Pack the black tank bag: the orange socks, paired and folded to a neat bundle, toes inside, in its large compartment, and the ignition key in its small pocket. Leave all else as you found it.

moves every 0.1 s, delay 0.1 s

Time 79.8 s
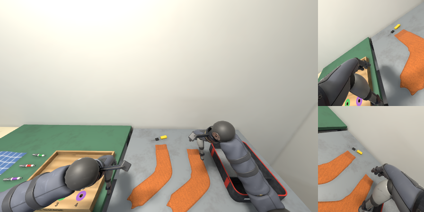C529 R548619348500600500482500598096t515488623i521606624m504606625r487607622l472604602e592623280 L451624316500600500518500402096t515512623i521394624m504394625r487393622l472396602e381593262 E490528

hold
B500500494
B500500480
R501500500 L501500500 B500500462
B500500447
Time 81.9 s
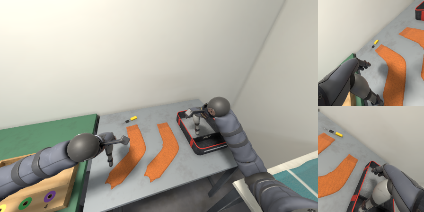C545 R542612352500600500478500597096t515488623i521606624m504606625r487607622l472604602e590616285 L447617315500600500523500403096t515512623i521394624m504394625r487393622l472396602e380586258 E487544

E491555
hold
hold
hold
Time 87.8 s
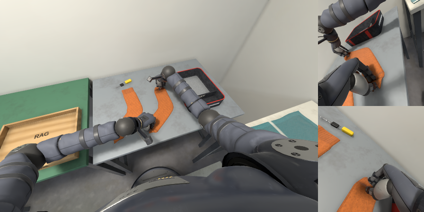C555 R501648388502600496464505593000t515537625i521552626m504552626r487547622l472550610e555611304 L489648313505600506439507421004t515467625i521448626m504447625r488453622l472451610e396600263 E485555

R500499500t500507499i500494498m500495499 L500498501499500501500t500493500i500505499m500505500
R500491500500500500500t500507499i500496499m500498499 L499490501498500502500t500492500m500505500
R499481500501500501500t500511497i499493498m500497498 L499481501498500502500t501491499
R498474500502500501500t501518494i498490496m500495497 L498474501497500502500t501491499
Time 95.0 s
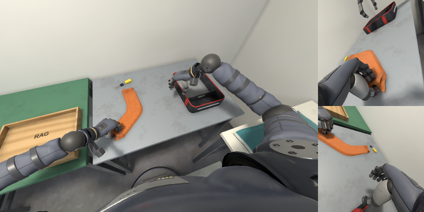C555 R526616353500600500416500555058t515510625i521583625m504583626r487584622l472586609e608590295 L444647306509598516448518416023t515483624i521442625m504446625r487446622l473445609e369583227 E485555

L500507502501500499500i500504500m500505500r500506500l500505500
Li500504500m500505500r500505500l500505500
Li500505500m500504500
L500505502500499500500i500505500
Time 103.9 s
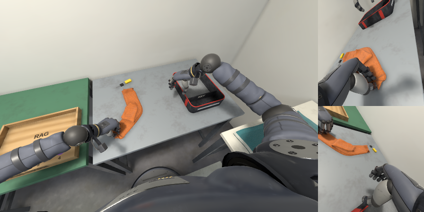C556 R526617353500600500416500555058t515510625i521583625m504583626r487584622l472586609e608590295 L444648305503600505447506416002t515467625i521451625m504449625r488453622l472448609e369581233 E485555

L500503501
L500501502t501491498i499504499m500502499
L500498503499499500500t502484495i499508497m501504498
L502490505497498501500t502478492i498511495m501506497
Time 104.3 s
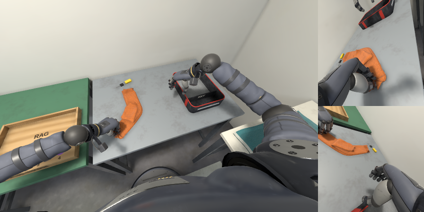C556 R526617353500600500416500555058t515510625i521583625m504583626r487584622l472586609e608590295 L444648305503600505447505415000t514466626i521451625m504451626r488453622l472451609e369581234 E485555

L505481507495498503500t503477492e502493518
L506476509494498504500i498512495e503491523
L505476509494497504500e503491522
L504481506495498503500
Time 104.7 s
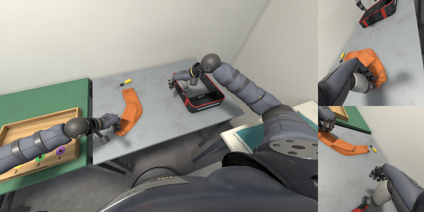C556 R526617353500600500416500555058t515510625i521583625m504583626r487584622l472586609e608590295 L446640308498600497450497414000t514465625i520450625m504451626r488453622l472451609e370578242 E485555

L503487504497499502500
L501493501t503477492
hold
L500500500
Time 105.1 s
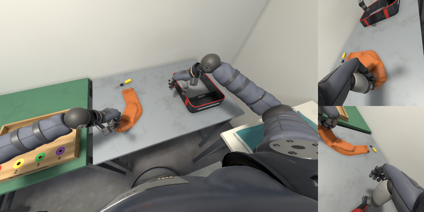C556 R526617353500600500416500555058t515510625i521583625m504583626r487584622l472586609e608590295 L446635309496600494451493413000t514465626i520451625m504451626r488453622l472451609e371577245 E485555

hold
hold
hold
L502498503499499500500
L505494508499497500500
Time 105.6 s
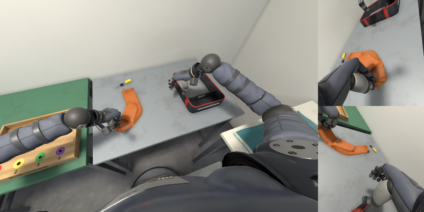C556 R526617353500600500416500555058t515510625i521583625m504583626r487584622l472586609e608590295 L447635310496600493452492413000t514465626i520451625m504451626r488453622l472451609e371577246 E485555

L508489516499495501500
L511486522498493501500
L513485528496491501500
L512487532495490502500
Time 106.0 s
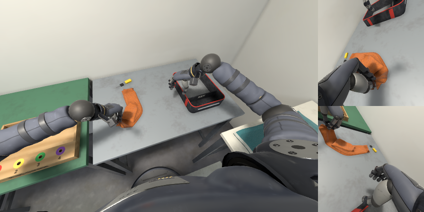C556 R526617353500600500416500555058t515510625i521583625m504583626r487584622l472586609e608590295 L450631317496599490459490409000t514465626i520451625m504451626r488453622l472451609e377577256 E485555

L511491535494488502500
L509497535494487502500
L507505532494488502500
L506511528495490502500
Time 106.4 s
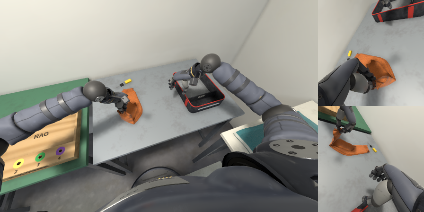C556 R526617353500600500416500555058t515510625i521583625m504583626r487584622l472586609e608590295 L455628331496598480476480405000t514465626i520451625m504451626r488453622l472451609e387577270 E485555

L504517523497492501500
L503522519498493500500
L502524517498494500500e515507510
L503523517499494501500
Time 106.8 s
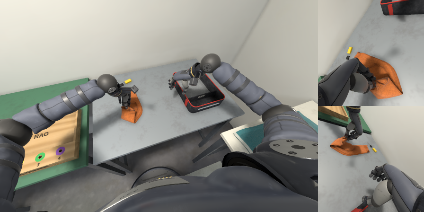C556 R526617353500600500416500555058t515510625i521583625m504583626r487584622l472586609e608590295 L457636341498597474488474404000t513465625i520451625m504451626r488453622l472451609e395581276 E485555

L503518515500495501500
L502514511501496500500t503478492i500511495
L500508508503497500500t503487495i501502499m500498499r499493501l498493501
L500504505504499500500t502504499i501487502m500487500r499480502l498483502
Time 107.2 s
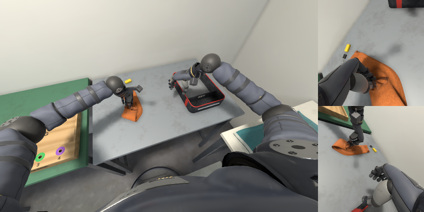C556 R526617353500600500416500555058t515510625i521583625m504583626r487584622l472586609e607590295 L457643346498596473494473404000t514465625i521451625m504451626r488453622l472451609e399583278 E485555

L500501503504500500500t501517500i500477501m500478501r499470502l500476501
L500499502505500499500t500521500i499477500m500475500r500479499l502478499
L500499502505500499500t500515500i499485499m500486499r501491498
L500499502505500500500t500505499i499492499m500493498r501497498l501493499
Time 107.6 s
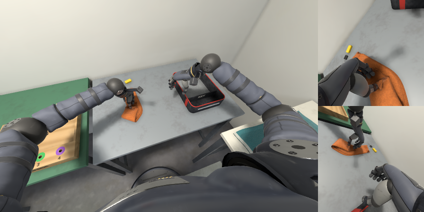C556 R526617353500600500416500555058t515510625i521583625m504583626r487584622l472586609e608590295 L458644348499598480495480402038t515480625i521428626m504427626r487426623l472425610e398584277 E485555

L500499502505500500500
L500499502505500500500i500499500m500499500
L500499503504500500500r500499500
L500500506505500500500
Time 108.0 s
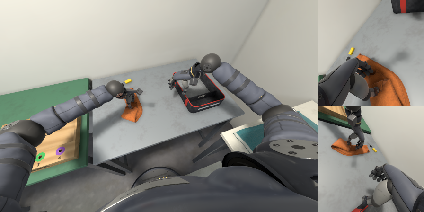C556 R526616353500600500416500555058t515510625i521583625m504583626r487584622l472586609e608590295 L458643350499599487495487401044t515482624i521424626m504423625r487424621l472421610e398585276 E485555

L500500511506500499500
L499500516507500499500
L499498523508499500500
L498497527508497500500e509499507
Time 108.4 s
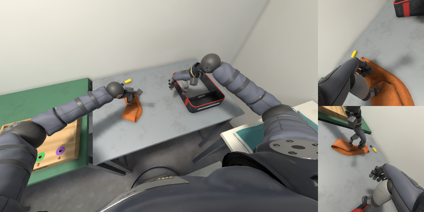C556 R526616353500600500416500555058t515510625i521583625m504583626r487584622l472586609e608590295 L457643356500600496495497400044t515482624i521424626m504424625r487423621l472421610e399586277 E485555

L497492529506493500500e512496511
L494488530503489500500e516494514
L490486532500484500500e521493517
L485487533498480500500e525491519
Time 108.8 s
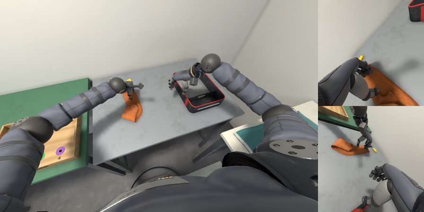C556 R526617353500600500416500555058t515510625i521583625m504583626r487584622l472586609e608590295 L455640369500600503508503400044t515482624i521424626m504424625r487423621l472421610e406584282 E485555

L481492531498478500500e526491518
L479498527498479499500
L483500520498484499500
L488501512498489500500
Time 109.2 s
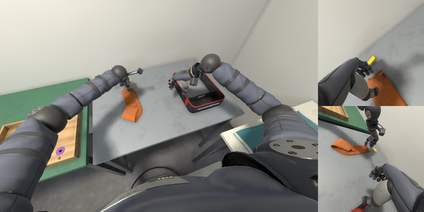C556 R526617353500600500416500555058t515510625i521583625m504583626r487584622l472586609e608590295 L447637381501600499537499407044t515482624i521424626m504424625r487423621l472421610e416581289 E485555

L494500506
hold
hold
hold
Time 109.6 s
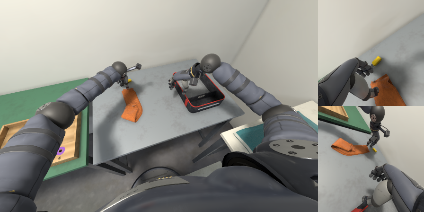C556 R526617353500600500416500555058t515510625i521583625m504583626r487584622l472586609e608590295 L445637384501600498543498410044t515482624i521424626m504424625r487423621l472421610e419580290 E485555

L500503500500499500500
L501508499
L501515498498500499500
L501519498
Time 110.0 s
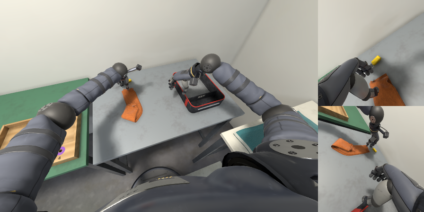C556 R526617353500600500416500555058t515510625i521583625m504583626r487584622l472586609e608590295 L445641383502600497544497410044t515482624i521424626m504424625r487423621l472421610e420581290 E485555

L501520498498500499500
L501519497498500499500t500496501i500505500m500504500r500504500l500503500
L501513497i500506500m500505500r500505500l500504500
L501507498499500499500t500495500i500506500m500505500r500505500
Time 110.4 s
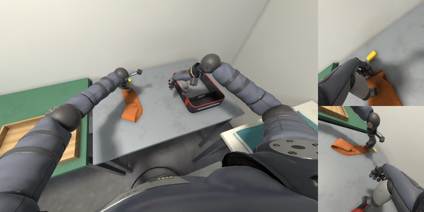C556 R526617353500600500416500555058t515510625i521583625m504583626r487584622l472586609e608590295 L446648382503600494544494410038t515480625i521428626m504427625r487426621l472423610e423584290 E485555

L501503498t500495500i500506500m500505500r500505500l500504500
L502503497499500500500t500494500i500506500m500505500r500505500l500504500
L501503496498500500500t500495500i500507500m500505500r500505500l501504500
L501503496t500494500i500507500m500505500r500505500l501505500
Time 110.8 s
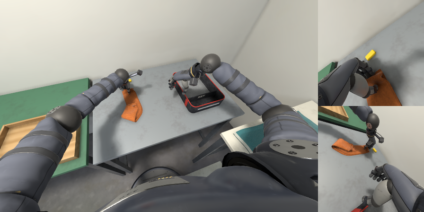C556 R526617353500600500416500555058t515510625i521583625m504583626r487584622l472586609e608590295 L447648382504600493544492411026t515475625i521434626m504433625r487432621l472428610e423584290 E485555

L501503496t500494500i500507500m500505500r500505500l500505500
L501503496t500494500i500507500m500505500r500505500l500505500
L501503496498500499500t500494500i500507500m500505500r500505500l500506500
L501503496t500493499i500507499m500505499r500505500l500506500
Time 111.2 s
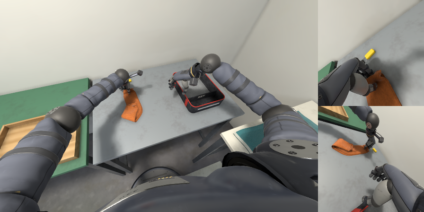C556 R526617353500600500416500555058t515510625i521583625m504583626r487584622l472586609e608590295 L447648380504600492544491411013t515469625i521442626m504439626r487439621l472434610e422585289 E485555

L501503496t500493499i500508499m500506499r500505500l500506500
L501502496499500500500t500494499i500507499m500505500r500505500l500506500
L501502496t500495500i500506499m500504500r500505500l500506500
L501502496499500500500t500495500i500507498m500505500r500505500l500506500
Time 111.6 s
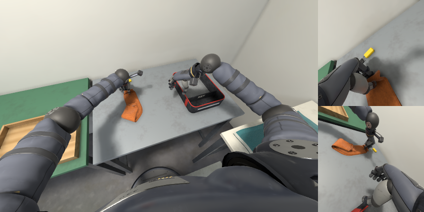C556 R526617353500600500416500555058t515510625i521583625m504583626r487584622l472586609e608590295 L448648379505599491544490411004t515465625i521447626m504444626r487445622l472442610e421585289 E485555

Lt500499500i500503499m500506500r500505500l500506500
L500503497499500500500t500499499r500505500l500506499
L500503497m500507499r500505500l501505499
L500503498499500499500t501492498i499505498m500502498
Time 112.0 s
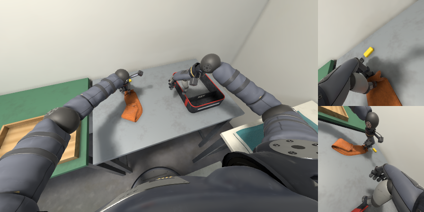C556 R526617353500600500416500555058t515510625i521583625m504583626r487584622l472586609e608590295 L448648378505599490544489411003t515466625i521448626m504449626r487451622l472450609e421585289 E485555

L500502498t501485496i499508497m500503498
Lt502478493i499511496m500504497
L500499498501500501500t502478492i499512495
L501496497
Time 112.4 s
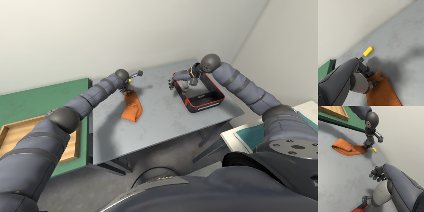C556 R526617353500600500416500555058t515510625i521583625m504583626r487584622l472586609e608590295 L448648377505599490544489411001t515464625i522447626m503448626r487453622l473451609e420585288 E485555

L502489495504501502500e487496497
L503481493506502503500t502479493m501506497
L504476491507503503500
L504477490507503503500
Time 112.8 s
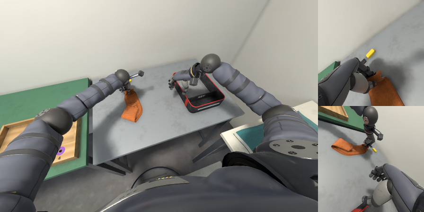C556 R526617353500600500416500555058t515510625i521583625m504583626r487584622l472586609e608590295 L450641375501600498541497409001t515463625i522447626m503447626r487453622l473451609e414584286 E485555

L503482493505502503500i498513495
L502488496503501502500
L501494498
hold
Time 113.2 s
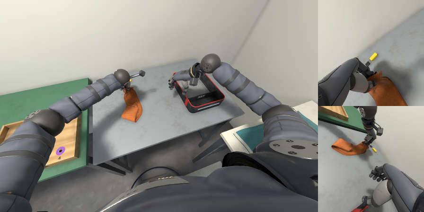C556 R526617353500600500416500555058t515510625i521583625m504583626r487584622l472586609e608590295 L451636373498600503540504408001t515463625i522446627m504447626r487453622l473451609e410583285 E485555

hold
hold
hold
L502497496501501500500
L504493491502503500500
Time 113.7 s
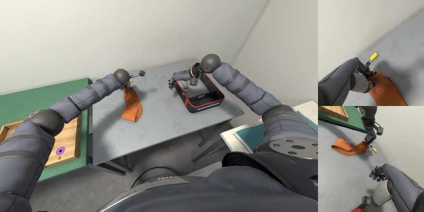C556 R526617353500600500416500555058t515510625i521583625m504583626r487584622l472586609e608590295 L451635372498600504539504408001t515463625i522446627m504447626r487453622l473451609e409583285 E485555

L506488484503506501500
L508484478504508501500
L509484472505510501500e477497487
L509487467506511502500e475498484
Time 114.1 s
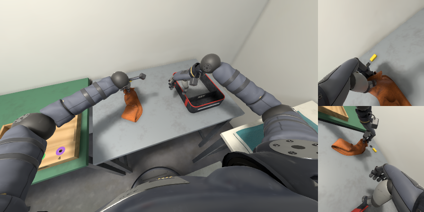C556 R526617353500600500416500555058t515510625i521583625m504583626r487584622l472586609e608590295 L454630365498600509531509405001t515463625i522446627m504447626r487453622l473451609e404583282 E485555

L508493464508512502500e475502480
L507500464508512501500e476505477
L505507467507511501500
L504512471505510501500
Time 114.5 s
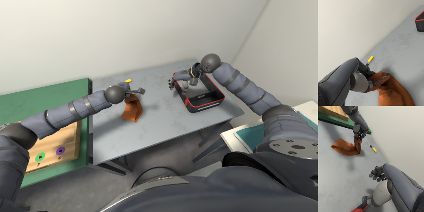C556 R526617353500600500416500555058t515510625i521583625m504583626r487584622l472586609e608590295 L457628349498597522512522403001t516462625i522445627m504447626r487453622l473451609e392585271 E485555

L503518475504509500500
L502520479503508500500
L501521480502506500500
L501520482502506500500t501481493
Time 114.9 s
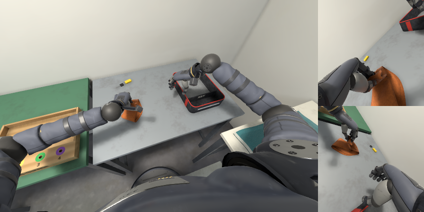C556 R526617353500600500416500555058t515510625i521583625m504583626r487584622l472586609e608590295 L458635341500596527501527404001t516462625i522445627m504447626r487453622l473451609e388588265 E485555

L500516486500505500500t500489495i499507497m501501498r500495501l498495501e494503490
L500510490498503500500t499503498i500494499m500490499r500487501l498485502e496498497
L500504495496501500500t499513499i500486499m500487499r499479500l499479501
L500501497495501500500t499516500i500485500m500488499r500484500
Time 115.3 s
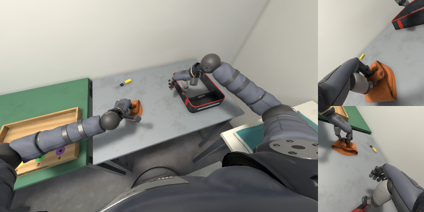C556 R526617353500600500416500555058t515510625i521583625m504583626r487584622l472586609e608590295 L458641335502597525495525403011t515466623i521440626m504439625r487440623l471437611e385589260 E485555

L500499499494500500500i499488499m500490500r501493499l501493499
L500499499494500501500t500505500i500496499r501495499l501496499
L500499499494500501500t500501501l501497499
L500499498494500500500
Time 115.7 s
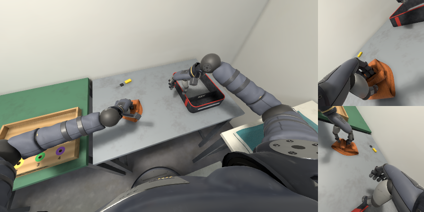C556 R526616353500600500416500555058t515510625i521583625m504583626r487584622l472586609e608590295 L458641334501599517495517402033t515477624i521430625m504429625r488430621l472428609e386587262 E485555

L500499498494500500500
L500499498494500500500t500499500m500501500
L500499494494500500500
L500499489494500501500
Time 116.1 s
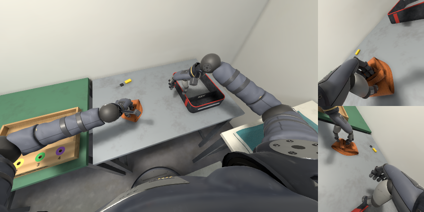C556 R526617353500600500416500555058t515510625i521583625m504583626r487584622l472586609e608590295 L458641332501600508495508400032t515477625i521430625m504430625r488429621l472427609e386585264 E485555

R499500499500499500500 L498499482495500501500
R497500499 L497498476495500500500
R488501497500497499500 L493494474496500500500
R477503495499495498500 L488487476497500500500e485487488
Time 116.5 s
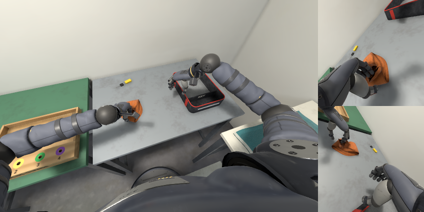C556 R524617353500600500415500553058t515510625i521583625m504583626r487584622l472586609e606590296 L457639323500600501495501400032t515477625i521430625m504430625r488429621l472427609e383584261 E485555

R463505493499491497500 L480479483498500500500
R451506491499489496500 L472474490498501500500t500504500i500496501m500495500r500496500l500496500
R444507490499487495500 L462474497499502500500t500513500i500487501m500487500r500488500l500487500
R441507488499486495500 L454476502500503500500t500518500i500482500m500484500r500483500l500483500
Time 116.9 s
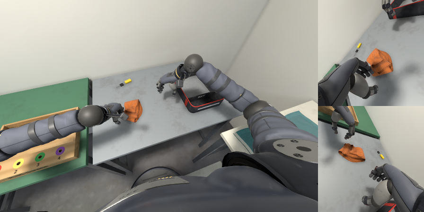C556 R505619349506600498408507539058t515510625i521583625m504583626r487584622l472586609e590595305 L445629318500600499494499400041t515481625i521425626m504425625r488424621l472422609e373575252 E485555

R440507488499486496500 L449480506500505500500m500486500r500486500
R441507488499487496500 L445482509499505500500
R442507488499487496500 L443483510500505500500l500499500
R442508489499487496500 L444483510500505500500e489478471
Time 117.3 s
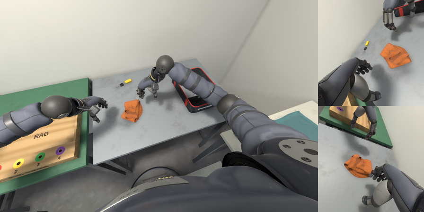C556 R480623344513599498403514520058t515510625i521583625m504583626r487584622l472586609e567596314 L422621321500600498486498401069t515495625i521411625m504411625r488411621l472410609e366565237 E485555

R446510490499488497500 L448484509500504500500
R451513492499491497500 L454486509500504500500
R460516496500494499500 L466490506500503500500
R468516499500497500500 L478493504500502500500
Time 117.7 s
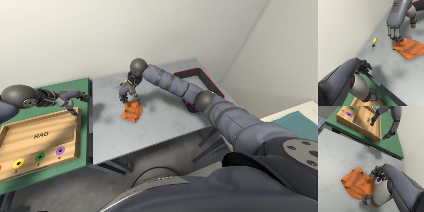C556 R459628341519598499402519505058t515510625i521583625m504583626r487584622l472586609e546594316 L403615325500600498481498402070t515495625i521411625m504411625r488410621l472409609e364559229 E485555

R479513500 L489496502
R488509500
R495505500
hold
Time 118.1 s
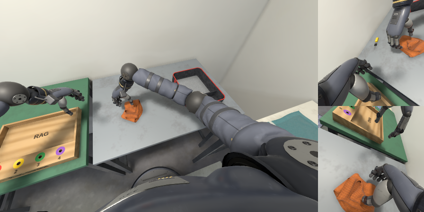C556 R452632341519598499402519505058t515510625i521583625m504583626r487584622l472586609e539595315 L400614325500600498480498402070t515495625i521411625m504411625r488411621l472409609e363559229 E485555

hold
hold
R500504500
R500510500
R500517501
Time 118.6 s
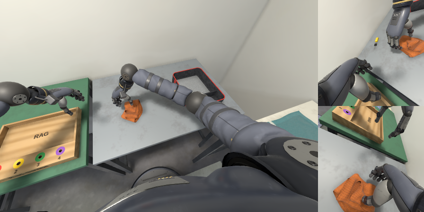C556 R452634341518598499402518505058t515510625i521583625m504583626r487584622l472586609e540596314 L400614325500600498480498402070t515495625i521411625m504411625r488411621l472409609e363559229 E485555

R500522501501500500500
R500524501
R500523500
R500517500
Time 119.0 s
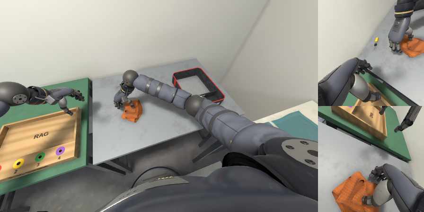C556 R452643342518598499402518505058t515510625i521583625m504583626r487584622l472586609e539599312 L400614325500600498480498402070t515495625i521411625m504411625r488411621l472409609e363559229 E485555

R501511500500500499500t500504500i500496500m500496500r500496500l500496500
R502505500500500498500t500505500i500495500m500495500r500495500
R503501500500500498500i500495500m500495500r500495500l500496500
R504501500500500497500t500504500i500495500m500495500r500495500l500496500
